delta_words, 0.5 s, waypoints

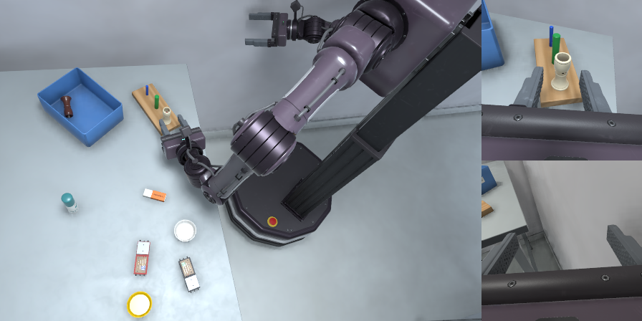R 234 883 918, -95 30 11, 13 4 99, 110. L 5 923 551, -39 34 86, 91 0 41, 44. Camera 1001, 20 88 43, 98 -22 0

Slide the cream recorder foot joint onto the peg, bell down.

R away 1 tipaway 0 L right 13 up 39 near 27 tipnear 11 tipright 5
